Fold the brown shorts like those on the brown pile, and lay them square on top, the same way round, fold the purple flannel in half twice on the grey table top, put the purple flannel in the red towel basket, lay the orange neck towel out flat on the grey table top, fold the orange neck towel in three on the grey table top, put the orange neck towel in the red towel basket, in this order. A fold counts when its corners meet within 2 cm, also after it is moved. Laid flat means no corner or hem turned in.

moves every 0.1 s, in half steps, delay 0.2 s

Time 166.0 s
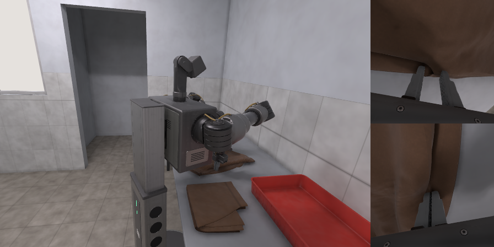C518 R559658500494600507565509425002e602551466 L553657558476595480428469438028e520561591

L498502498500500500495
L498502498500500500490
L498502498
L498502498500500500496
L497502496
L497502496500500500496
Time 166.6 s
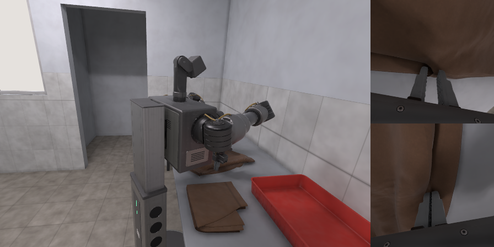C518 R559658500494600507565509425002e602551466 L553657558477595480428469438018e520561591

hold
L498502498500500500497
L498502498
L498502498500500500495
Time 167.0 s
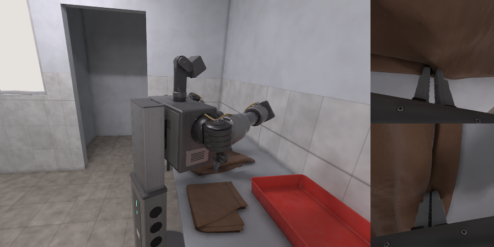C518 R559658500494600507565509425002e602551466 L553658558477595480428469438010e519561591

L497502496
hold
hold
hold
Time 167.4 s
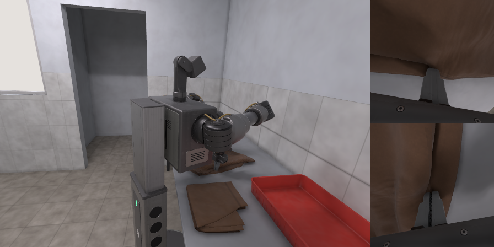C518 R559658500494600507565509425002e602551466 L552658557477595480428469438000e519561592

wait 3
R502498498
R502494498502500502500
R503488495505500505500 L498504500
R505482493508500509500
R506482491510500510500
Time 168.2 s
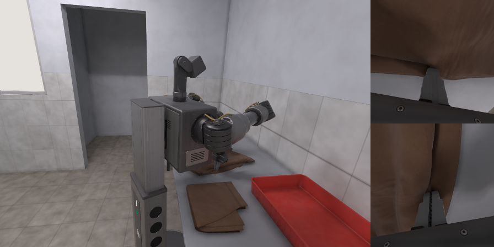C518 R559658499494599508565510425002e602551466 L552658557477595480428469438000e519562592

R507488486512500510500
R511496484512500510500
R514500479512500510500
R516502476513500512500 L500504498
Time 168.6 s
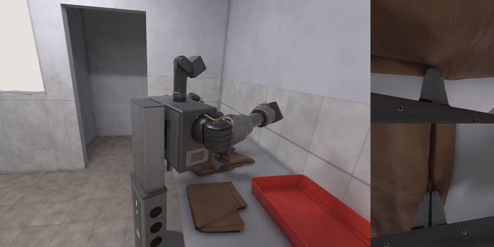C518 R560655497488598515564519426002e608550459 L552658557477595480428469438000e519562592

R514502477512500510500
R510506480510500508500
R505510487508500509500
R502510491506500507500
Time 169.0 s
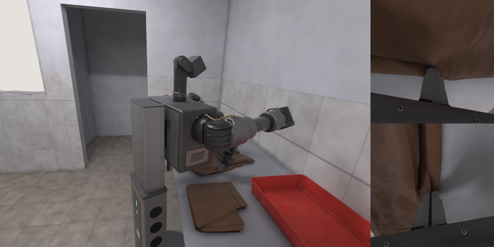C518 R563655493481596523563530428002e616554448 L552658557477595480428469438000e519562592

R501508496
hold
hold
R500500500
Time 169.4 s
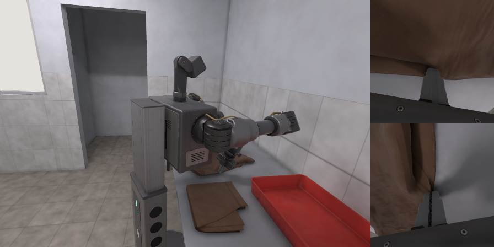C518 R563657491478594526561534429002e620557441 L552658557477595480428469438000e519562592

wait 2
R498498502500500500510
R495498505500500500519
R493496507
R493496507
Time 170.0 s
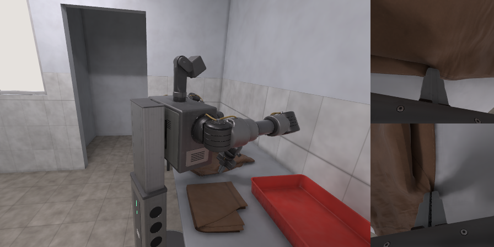C518 R563657492478594526561534429002e620557441 L552658557477595480428469438000e519562592

R495498505
hold
hold
hold
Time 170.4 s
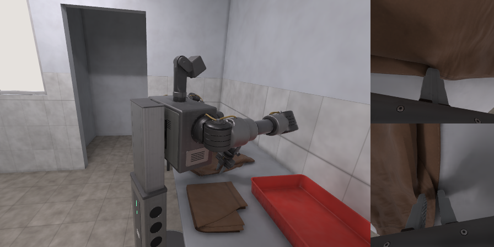C518 R562656493478594526561534429021e619557443 L552658557477595480428469438000e519562592

hold
R504500497 L498500500
R507500493 L498494500
R511498484 L498486500
R518498476500502500500 L500476500500500500510
R527496474498508500500 L504466499502502498507
R536494474494516501506e511480473 L510462498503506493512e498464498
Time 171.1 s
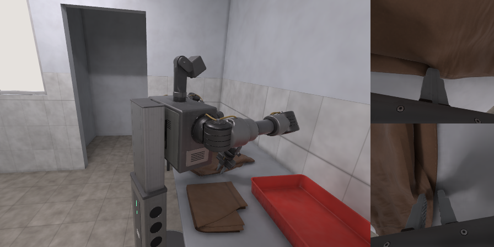C518 R563656491478594526561534429021e620557441 L552657557477595480428469438000e519561592

R543484479490524500500e506464478 L524460495506508491500e507462496
R549474482485530499510e504460481 L538460494510510488518
R556462487484534499500e505450476 L557460490509510486500
R561456490484534501500e503446475 L569462488509512486500
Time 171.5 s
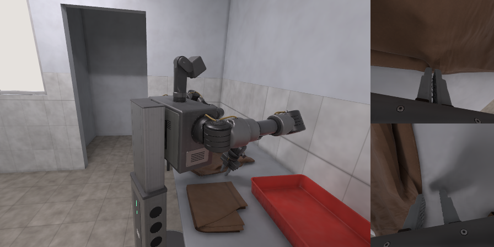C518 R570655487480595525554532422027e622554436 L554650557480596483425473440008e518555592

R562450496486532501500e500442478 L578462484507510486500
R556454497488528500504 L571470486508508488508
R545462499492520500500 L555478489506506491500
R529474500494512499500 L538486494
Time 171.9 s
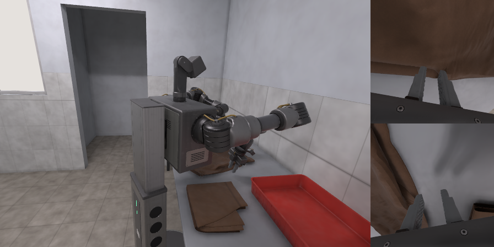C518 R581647485484597519535523409031e622544431 L566643555488599490419484444022e525549587

R513488502 L520494496502502498500
R504494501
hold
hold
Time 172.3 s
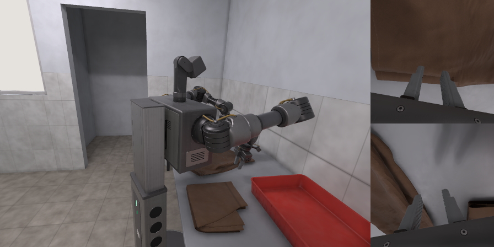C518 R587641485486598516526519405035e622539429 L575640553491599493417489446030e530547582

hold
B500500505
B500500519
R498500502 L498500502 B500500537
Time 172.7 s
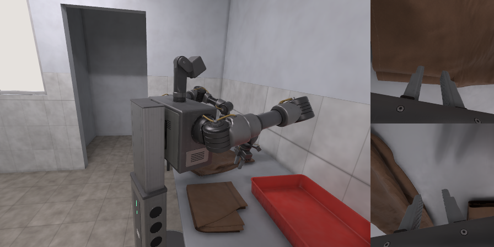C518 R587641485486598516526519405035e622538429 L575640553492599493417489446030e530547582

R497500505 L495500505 B500500548
B500500546
B500500532
L503498495
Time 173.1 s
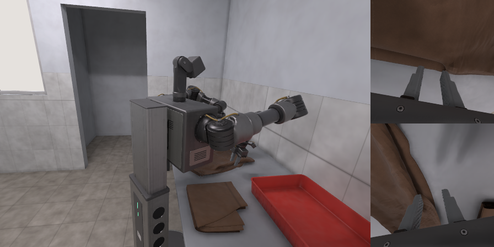C518 R583641496485598514536519409035e623538441 L563640563492599492423489437030e517547586

R505500493 L507498493
hold
hold
hold
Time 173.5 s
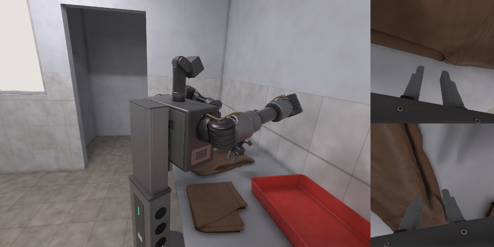C518 R581641499484598514540519410035e623538449 L559639565493599492425489434030e509547588

hold
hold
hold
R505500503500504500500 L504500499
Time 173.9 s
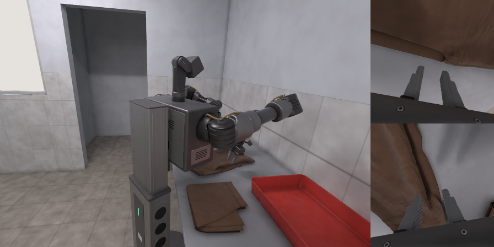C518 R581641499484598513540519410035e623538449 L559640565493599492425489435030e510547587

R510500508498508500500 L507502503
R518502517498516500500 L513502505
R528502525498524500500 L520504508502500498504
R537504531496532499500 L526504509
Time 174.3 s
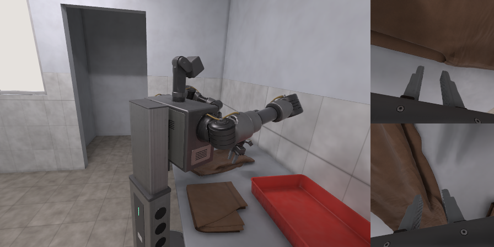C518 R582641500484598513536518409035e623539449 L560640565493599492425489435030e510547587

R544504536496536499505 L531506510504500497500
R544504538494536499500 L533506512
R544504538496538501500 L533506512504500497504
R544504538496538499500 L533504512
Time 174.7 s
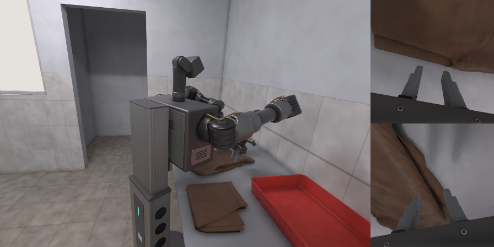C518 R589642506487598514516516403040e623540450 L565641567494600493425491434034e513548585

R546504538496538499500e490506520 L533504512504500497500
R544504538496538499500e487504525 L533504512
R544504538494538499504 L533506512504500497504
R544504538496538499500 L533506512
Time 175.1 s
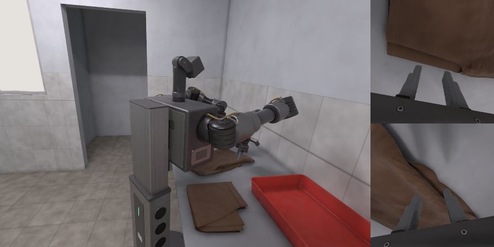C518 R598643514491599513491512401040e622542454 L571642570495600495425493434038e518549582

R544504538496536499500 L533506512504500497500
R544504536496538501500 L533504512
R544502538496538501500 L535504511504502497504
R544502538496538499500 L533506512
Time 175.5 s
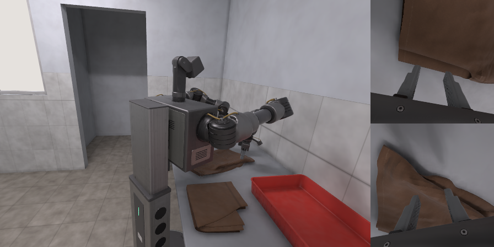C518 R607644521494599512467509406044e619544458 L578643572497600497425495434042e522550578

R544504538494536499500 L533506510504500497500
R544504538494538499500 L533506512
R544504536496538499500 L533504512503500495500
R539504533496534499500 L529504511
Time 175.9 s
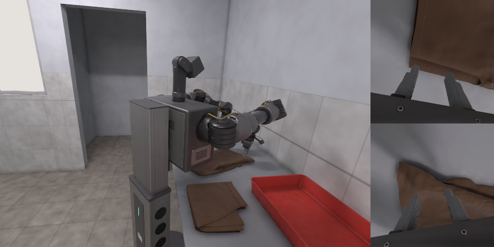C518 R615644528496600509444505417044e615548465 L584644574498600498425497434046e527552573

R534502528496528499506 L524504509502500498504
R523502522498520498500 L518502507
R515502515500514498500 L513502504502500500500
hold
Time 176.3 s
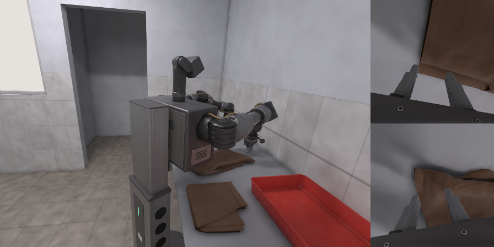C518 R623645535498600506427503431044e609552473 L590645576500600499424499434050e532554568

hold
R500498500500500500500
R500498500
hold
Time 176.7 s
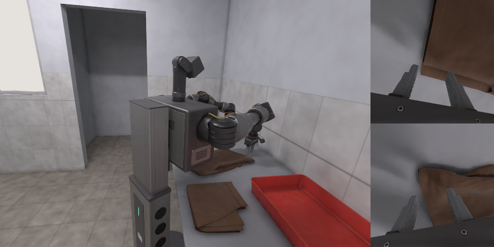C518 R624645536499600506424504435050e607554475 L591645577500600500424500435050e533555566

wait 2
R500508502498500500500 L502506500
R499518504 L504516497498500500500
R497536507495500503500 L507534496496500503500
R499546506491500506515 L509546496495500505500
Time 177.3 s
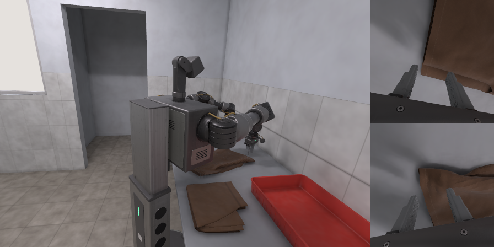C518 R624645536499600506424503435050e607554476 L591645577500600500424500435050e533555566

R499548506 L507552496497500505500
R499544504496500503500 L505546497498500502500
R500536500 L502536498
R498528500 L499526496
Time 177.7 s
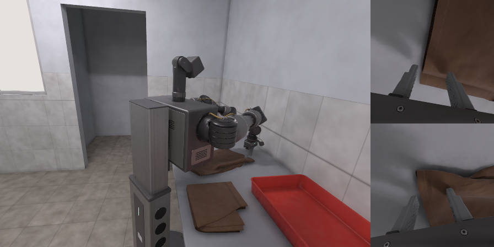C518 R624653537496600502424498435050e599563482 L592653576497600497424496435050e538563560

R502516500 L500516500500500500500
R500510500
L500504500
hold
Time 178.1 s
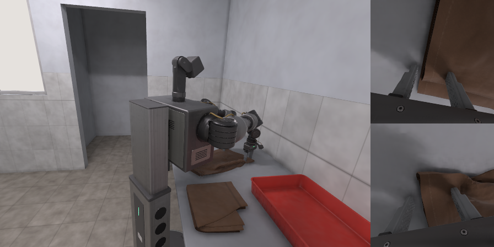C518 R624658537496600501424497435065e597568484 L592659575497600497424496435050e539568558

hold
L499502504
L495502507
L492502512
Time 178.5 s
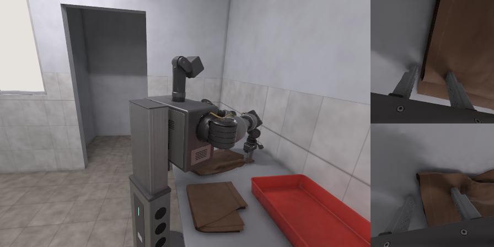C518 R624658537495600501424497435065e596568484 L592659575497600497424496435050e539568557

L489502515
L485502517
L485502517
L487502517
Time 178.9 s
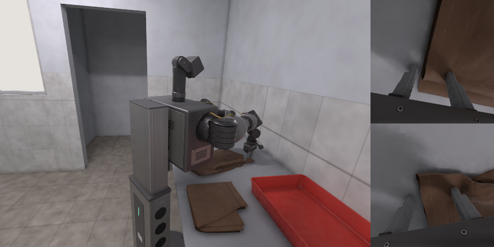C518 R624658537495600501424497435065e596568484 L591659577497600497424496435050e538567559

L489502516
L491502514
L492502512
L495502507
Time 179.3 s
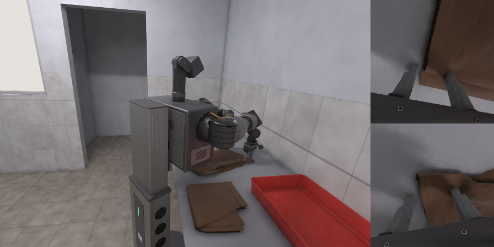C518 R624658537495600501424497435065e596568484 L589659580497600497424496435050e536567563

hold
hold
R500500500 L500496500
R500492500500498498500 L500490500500500498500
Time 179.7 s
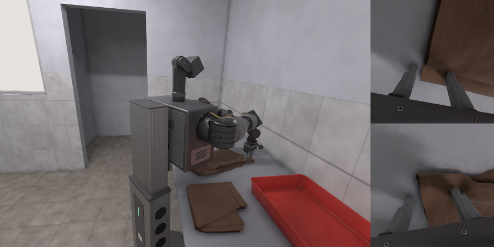C518 R624658537495600501424497435065e596568484 L587659581497600497424496435050e535567564

R502478498502496498500 L500478502499500496500
R502464498504494497500 L498468502496500493500
R504458497504490497500 L495462505496500491500
R501464496504484497500 L493464506494500489500e462464546
